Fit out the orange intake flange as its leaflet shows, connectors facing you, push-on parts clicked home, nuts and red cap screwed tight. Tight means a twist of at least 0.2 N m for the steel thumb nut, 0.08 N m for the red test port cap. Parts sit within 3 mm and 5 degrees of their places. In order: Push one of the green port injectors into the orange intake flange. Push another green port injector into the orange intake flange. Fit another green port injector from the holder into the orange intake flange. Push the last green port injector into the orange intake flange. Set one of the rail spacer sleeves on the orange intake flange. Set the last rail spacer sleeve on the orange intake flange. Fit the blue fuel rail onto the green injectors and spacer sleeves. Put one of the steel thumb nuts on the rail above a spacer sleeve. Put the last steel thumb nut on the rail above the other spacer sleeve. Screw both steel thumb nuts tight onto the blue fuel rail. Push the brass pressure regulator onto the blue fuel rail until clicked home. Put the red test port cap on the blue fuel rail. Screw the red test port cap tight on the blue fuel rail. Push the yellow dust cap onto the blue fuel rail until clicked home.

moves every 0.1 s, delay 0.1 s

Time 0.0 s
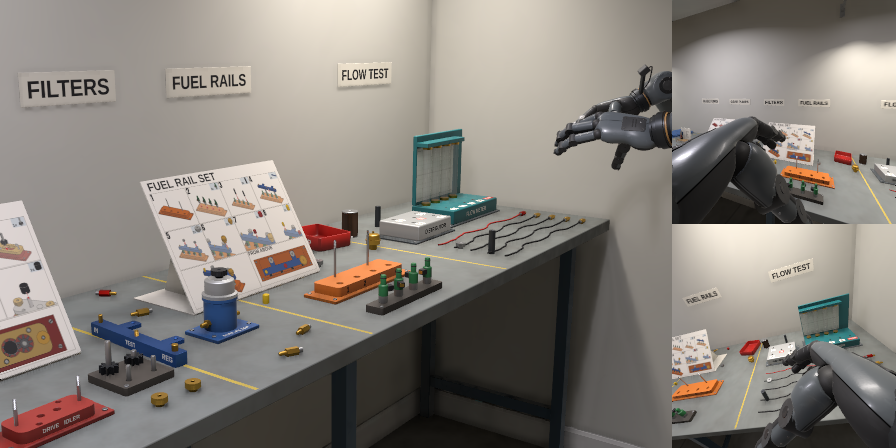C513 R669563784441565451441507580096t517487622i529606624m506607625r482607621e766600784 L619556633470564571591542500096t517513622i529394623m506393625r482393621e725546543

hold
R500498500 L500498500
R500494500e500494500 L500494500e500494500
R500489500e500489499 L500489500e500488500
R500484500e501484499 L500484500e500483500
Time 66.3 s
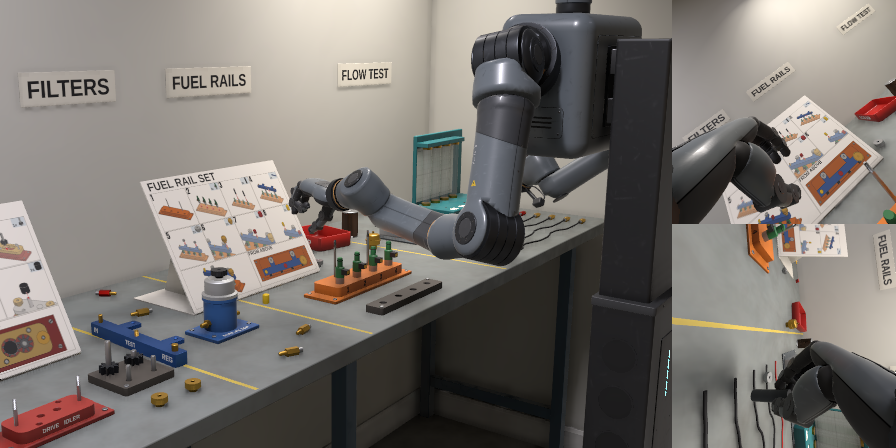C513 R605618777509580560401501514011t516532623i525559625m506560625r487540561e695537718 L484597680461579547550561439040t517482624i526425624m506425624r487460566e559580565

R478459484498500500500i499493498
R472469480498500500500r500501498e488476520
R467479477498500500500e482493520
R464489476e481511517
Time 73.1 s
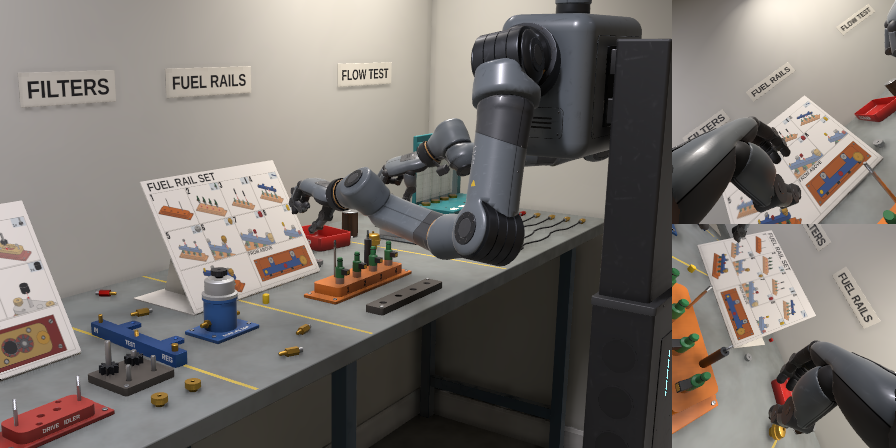C513 R538600744486592537404479517030t516523624i526570624m506570625r487540566e654560733 L484597680461579547550561439040t517482624i526425624m506425624r487460566e559580565

R527490535495502510500e538481497
R527489535495503511500e535483493
R527490535496503511500
R527490535496503511500
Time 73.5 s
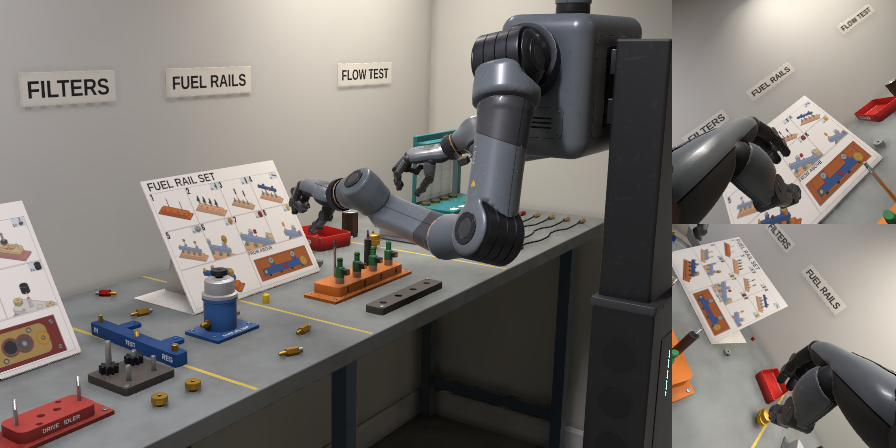C513 R550595759472591531409465522030t516523624i526570624m506570625r487540566e671552732 L485597680461579547550561439040t517482624i526425624m506425624r487460566e559580565

R526490535496503511500
R526490535496503511500
R526490535497503511500
R526490534497504512500
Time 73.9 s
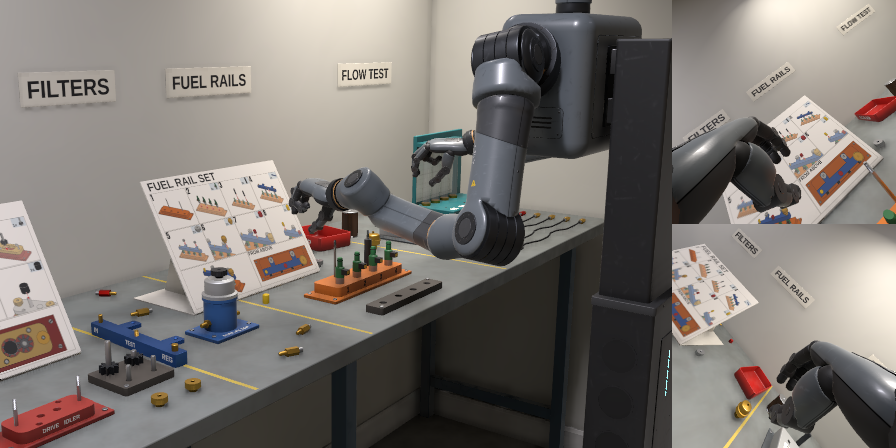C513 R561590774458587527417452528030t516523624i526570624m506570625r487540566e682547726 L484597680461579547550561439040t517482624i526425624m506425624r487460566e559580565

R526491533497504511500
R521493527497504509500
R515494520498503507500
R507497510
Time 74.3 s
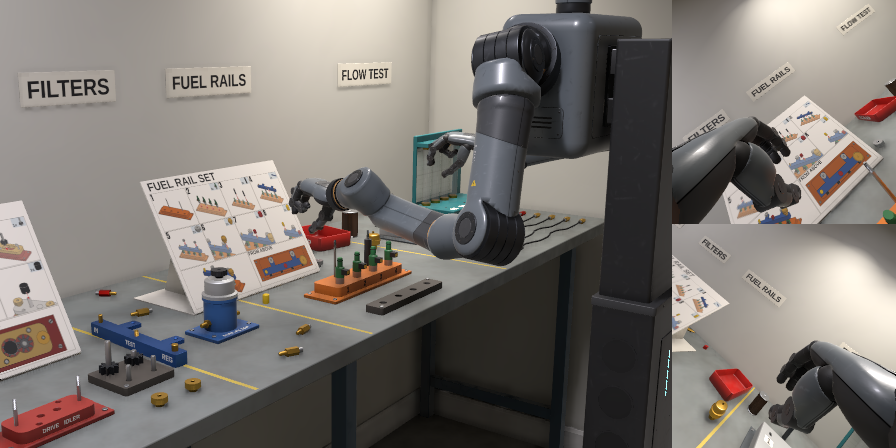C513 R572586788446580526428440535030t516523624i526570624m506570625r487540566e687548720 L485597680461579547550561439040t517482624i526425624m506425624r487460566e559580565

R502499503
hold
hold
B501500500
B509500492
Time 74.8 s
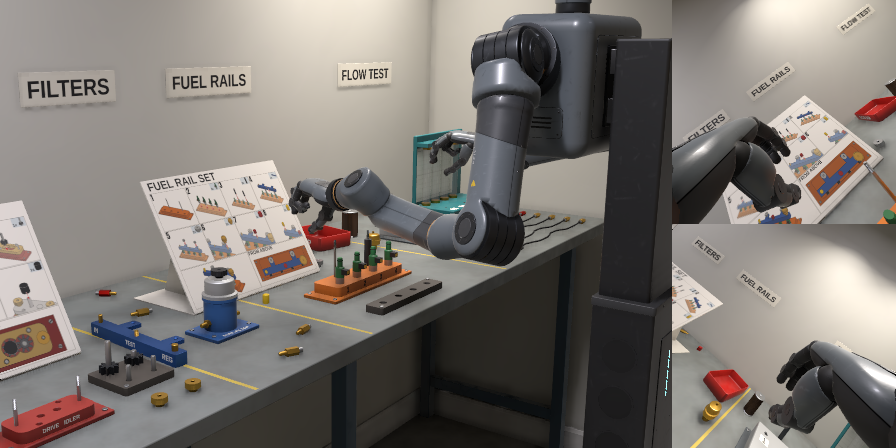C513 R572586789446580527429440536030t516523624i526570624m506570625r487540566e687548720 L484597680461579547550561439040t517482624i526425624m506425624r487460566e559580565

L500500501 B524500478
R499502502500501500500 B540499463
L496504506 B548498454
B549498454
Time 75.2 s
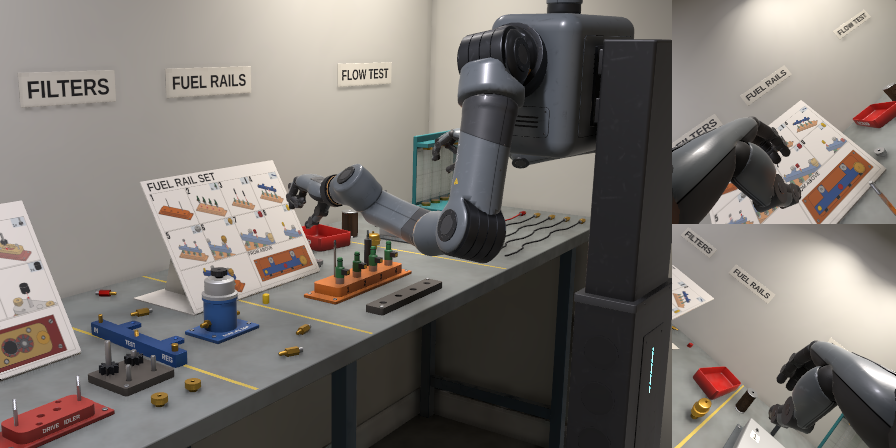C513 R575585795447579530431439539030t516523624i526570624m506570625r487540566e685548721 L481596692463578550546562437040t517482624i526425624m506425624r487460566e548580575

L500501503500501500500 B541498463
B528499476
L504496494 B511500492
R503495494 L503496492 B502500510
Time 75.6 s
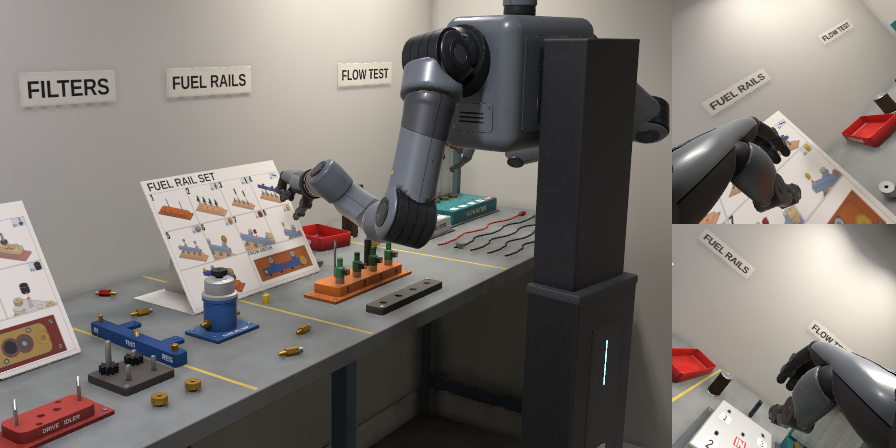C513 R581587814452580536436440548030t516523624i526570624m506570625r487540566e683549724 L475598723470579553538561431040t517482624i526425624m506425624r487460566e529580595

B501500527
R498499499 L499499498500499500500 B504500543
L496502502 B506500555
R495503503 B507500563
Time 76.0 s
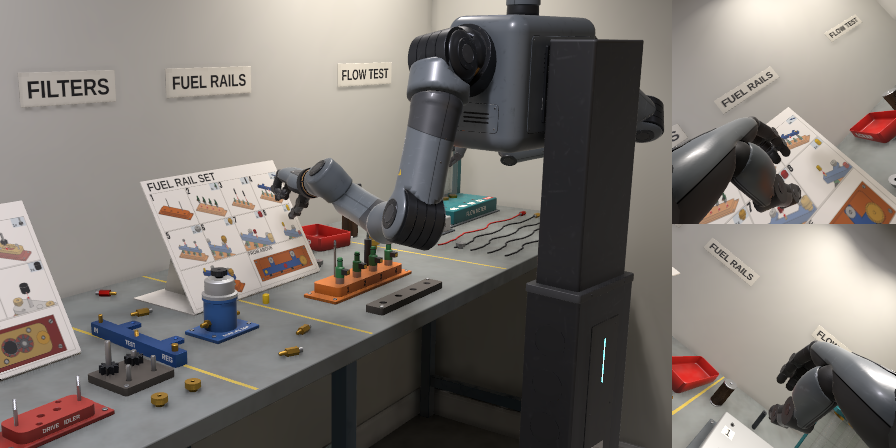C513 R566586811448579532433439542030t516523624i526570624m506570625r487540566e672549735 L469596710465579551544562435040t517482624i526425624m506425624r487460566e534580589

R498501500500499500500 B508500568
L501499497 B508500571
B508500570
R500499499 L500500499 B507500564
